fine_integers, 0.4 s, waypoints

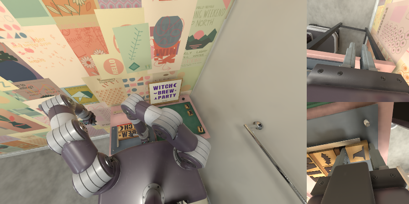R 258 8 30, -1 0 -100, -100 0 1, 55. L 468 408 84, 0 0 -100, 100 0 0, 17. Base. Head -12 54. Camera 14 -12 900, 57 -12 -81, -20 -98 0
25771,845,2969,22158,-22142,-48,5491,46805,40842,8376,22144,22248,16,1690,0,0,0,-2024,9503

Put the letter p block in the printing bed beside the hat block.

26927,-2825,6843,21871,-22439,-46,5491,46804,40829,8384,22153,22258,31,1690,3,3,-2,-2021,9503
